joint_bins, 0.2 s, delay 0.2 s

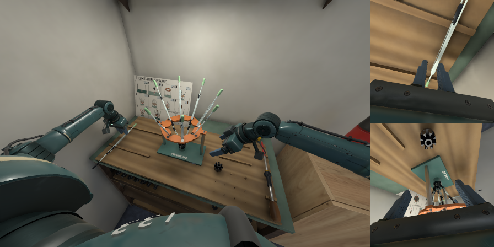R joints 78 32 -88 101 83 -53 -9, 479 8 934, 16 55 -82, -97 26 -1, 96. L joints 32 60 -28 69 64 -76 -1, 492 545 829, 22 3 -98, -8 100 1, 22. Torso joints 404. Base. Head 19 40. Camera 110 28 1341, 72 25 -64, 33 -95 0

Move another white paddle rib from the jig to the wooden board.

128 128 128 128 128 128 128 223 103 131 130 181 74 131 222 51 128 128 128 128 128 128
